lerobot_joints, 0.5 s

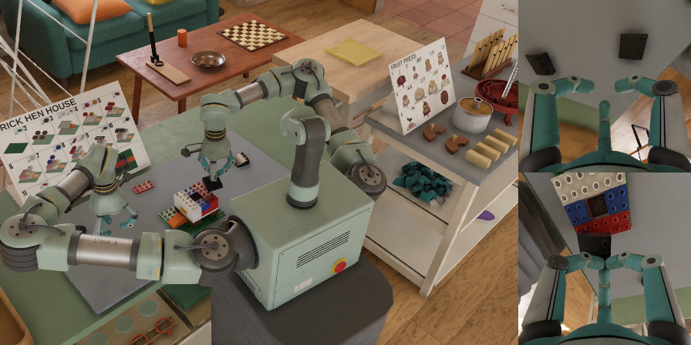R joints 109 17 -101 107 -103 96 -84, 430 -19 974, 0 0 -100, 79 -62 0, 4, tips 0 -9 133, 9 5 133, -9 5 132. L joints 109 63 -104 121 -116 106 -91, 405 313 950, 0 0 -100, -41 -91 0, 32, tips 0 24 133, 21 -12 133, -21 -12 132. Torso joints 317. Base. Camera -549 553 1965, 61 -46 -65, -56 -83 6
{"right_j1.pos": 109.1, "right_j2.pos": 16.6, "right_j3.pos": -101.1, "right_j4.pos": 106.6, "right_j5.pos": -102.9, "right_j6.pos": 95.8, "right_j7.pos": -84.3, "right_grip.pos": 3, "right_thumb_x.pos": 0.0, "right_thumb_y.pos": -9.0, "right_thumb_z.pos": 132.6, "right_index_x.pos": 9.3, "right_index_y.pos": 5.1, "right_index_z.pos": 132.6, "right_middle_x.pos": -8.7, "right_middle_y.pos": 4.9, "right_middle_z.pos": 132.3, "left_j1.pos": 108.6, "left_j2.pos": 63.1, "left_j3.pos": -104.2, "left_j4.pos": 121.4, "left_j5.pos": -115.5, "left_j6.pos": 106.0, "left_j7.pos": -90.6, "left_grip.pos": 23, "left_thumb_x.pos": 0.0, "left_thumb_y.pos": 24.1, "left_thumb_z.pos": 132.7, "left_index_x.pos": 20.7, "left_index_y.pos": -12.2, "left_index_z.pos": 132.5, "left_middle_x.pos": -20.9, "left_middle_y.pos": -11.9, "left_middle_z.pos": 132.3, "t1.pos": 316.6, "forward.pos": 0.0, "left.pos": 0.0, "turn_left.pos": 0.0}

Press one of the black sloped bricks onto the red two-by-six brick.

{"right_j1.pos": 108.0, "right_j2.pos": 12.2, "right_j3.pos": -101.8, "right_j4.pos": 105.1, "right_j5.pos": -103.0, "right_j6.pos": 93.3, "right_j7.pos": -95.9, "right_grip.pos": 0, "right_thumb_x.pos": 0.0, "right_thumb_y.pos": -0.5, "right_thumb_z.pos": 126.1, "right_index_x.pos": -2.8, "right_index_y.pos": -1.8, "right_index_z.pos": 122.6, "right_middle_x.pos": 3.2, "right_middle_y.pos": -1.2, "right_middle_z.pos": 121.6, "left_j1.pos": 108.6, "left_j2.pos": 63.0, "left_j3.pos": -104.2, "left_j4.pos": 121.5, "left_j5.pos": -115.5, "left_j6.pos": 106.0, "left_j7.pos": -90.5, "left_grip.pos": 23, "left_thumb_x.pos": 0.0, "left_thumb_y.pos": 24.1, "left_thumb_z.pos": 132.8, "left_index_x.pos": 20.6, "left_index_y.pos": -12.0, "left_index_z.pos": 132.6, "left_middle_x.pos": -20.8, "left_middle_y.pos": -11.7, "left_middle_z.pos": 132.4, "t1.pos": 316.6, "forward.pos": -0.1, "left.pos": 0.0, "turn_left.pos": 0.0}
